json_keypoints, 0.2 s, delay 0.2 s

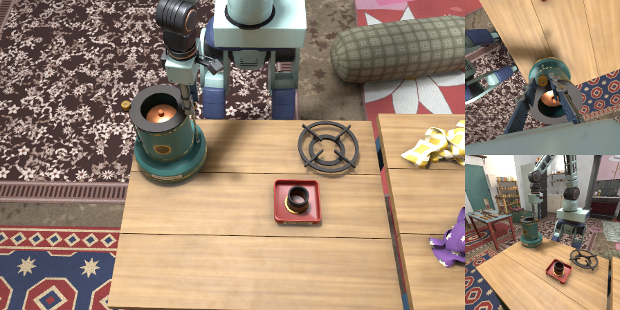R 362 -145 266, 0 0 -100, 99 -15 0, 33. Base. Camera 1042 11 1134, -51 -4 -86, -4 100 -3
{"arm": {"points": [362.0, -144.5, 386.2, 335.8, -141.1, 266.2, 388.0, -148.8, 266.2]}, "base": [0.0, 0.0, 0.000]}

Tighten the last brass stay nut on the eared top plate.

{"arm": {"points": [361.5, -144.6, 386.1, 342.0, -162.7, 266.1, 381.4, -127.5, 266.0]}, "base": [0.0, -0.1, 0.000]}
